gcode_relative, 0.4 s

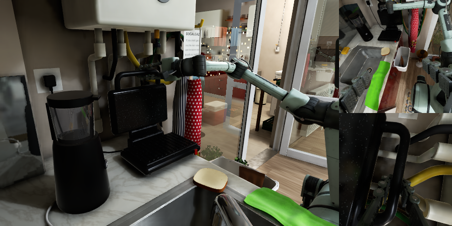R 591 -681 303, 38 -91 -16, 0 -17 98, 19. L 321 18 406, 31 -72 -62, -92 -38 -1, 116. Camera 1073 37 418, -63 -71 -31, -75 66 1

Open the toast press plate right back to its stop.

T1 G91 G1 X0.0 Y-2.0 Z-0.1 A-0.1 B0.0 C-0.1 S37.9
